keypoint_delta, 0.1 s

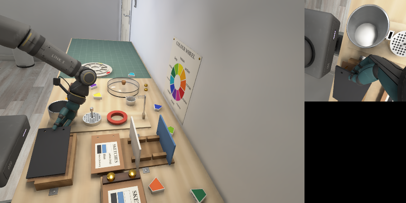R -285 469 479, -34 35 -87, -3 93 38, 0, tips 14 33 104, 17 45 105, 4 46 105. Base. Camera 1350, 7 54 84, 99 -13 0

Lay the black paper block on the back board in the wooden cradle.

R499501499501503501501503502t504527486i500481490m500494497 B500500500
